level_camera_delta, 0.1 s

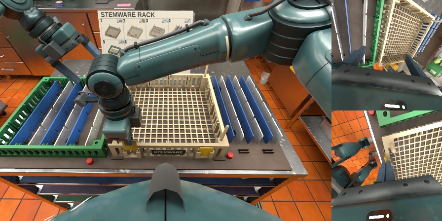R -101 382 237, 0 100 0, 1 0 100, 2. L -230 286 416, 50 86 0, 86 -50 0, 110. Base. Head 0 48. Camera 505, 0 74 67, 100 0 0

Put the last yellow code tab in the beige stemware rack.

R500506500500500500498 L500500500 B500500500 E500500
